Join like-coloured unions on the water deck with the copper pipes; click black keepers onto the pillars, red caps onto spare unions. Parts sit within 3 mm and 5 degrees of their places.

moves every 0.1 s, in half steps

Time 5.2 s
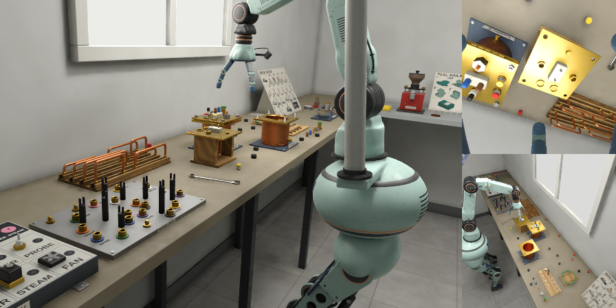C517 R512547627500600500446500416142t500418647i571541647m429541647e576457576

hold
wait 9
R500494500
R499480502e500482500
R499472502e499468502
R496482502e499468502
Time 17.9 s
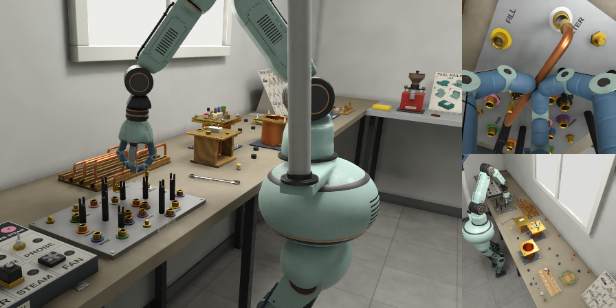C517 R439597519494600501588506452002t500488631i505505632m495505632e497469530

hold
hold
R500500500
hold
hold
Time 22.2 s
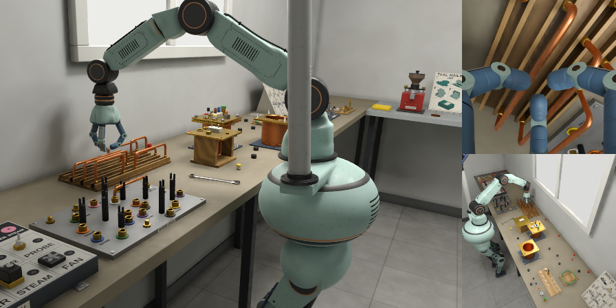C517 R404597570500600500588500453019t500482632i515508633m485508632e478493553

hold
hold
hold
R500514500500502500500
R500528500
R500528500
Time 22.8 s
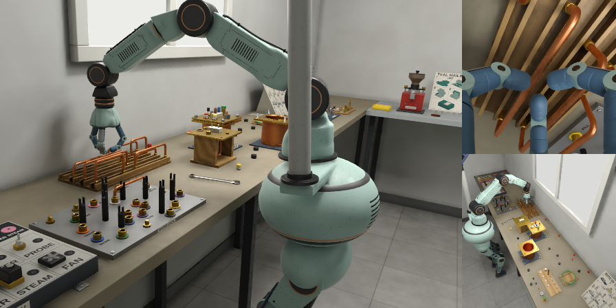C517 R404600570500600500588500452019t500482632i515508633m485508632e477494553

R500522500
hold
hold
R500500500
hold
Rt500505500i495498500m504498500
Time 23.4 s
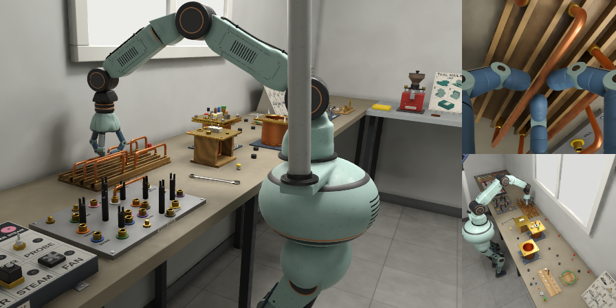C517 R404603570500600500588500452019t500482632i515508633m485508632e476496554

hold
Rt500505500i495498500m504498500
Rt500499500i495497500m504498500
Rm504497500
Ri495496500m504497500
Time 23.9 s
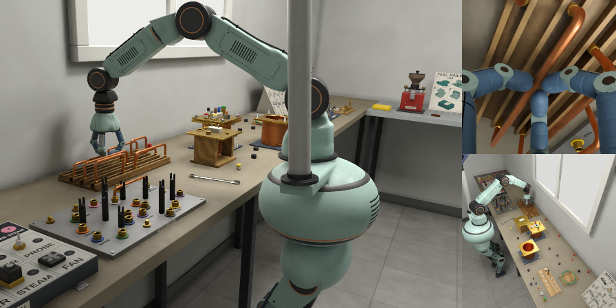C517 R404603570500600500588500452010t500485633i509506633m490506633e476496553

Ri495496499m505497500
Ri495497499m505497500
Rm505497500
Rt500508495i491494492m508495492
Rt500514491i483490483m516491483
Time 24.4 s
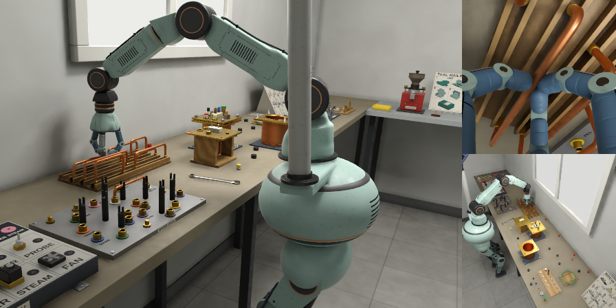C517 R404603570500600500588500452005t500484633i506504634m493504634e476496553

Rt500518486i478487475m521488475
R500496500i479488477m520488478
R500470500t500517488m520488479
R502440497500502500500
R509422487500510500500t500516489
